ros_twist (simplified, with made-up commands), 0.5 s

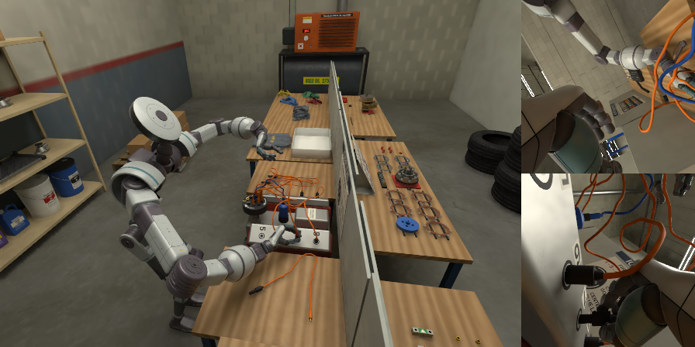R 779 -25 87, 88 28 -38, 7 73 68, 6, tips 19 43 153, 36 74 156, 9 64 153. L 645 211 452, 86 -49 -15, 49 87 0, 44, tips 21 -26 153, 34 -91 154, 9 -91 154. Base. Camera 810 -1121 1148, -16 84 -52, 99 16 -4

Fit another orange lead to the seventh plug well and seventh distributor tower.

right_twist: {linear: {x: -0.001, y: 0.006, z: -0.008}, angular: {x: 0.00, y: -0.03, z: -0.01}}
right_gripper: {position: 0.000}
right_thumb: {thumb_x: 0.000, thumb_y: 0.000, thumb_z: 0.000}
right_index: {index_x: 0.000, index_y: 0.000, index_z: 0.000}
right_middle: {middle_x: 0.000, middle_y: 0.000, middle_z: 0.000}
left_twist: {linear: {x: 0.000, y: 0.000, z: 0.000}, angular: {x: 0.00, y: 0.00, z: 0.00}}
left_gripper: {position: 0.044}
left_thumb: {thumb_x: 0.000, thumb_y: 0.000, thumb_z: 0.000}
left_index: {index_x: 0.000, index_y: 0.000, index_z: 0.000}
left_middle: {middle_x: 0.000, middle_y: 0.000, middle_z: 0.000}
cmd_vel: {linear: {x: 0.000, y: 0.000}, angular: {z: 0.000}}
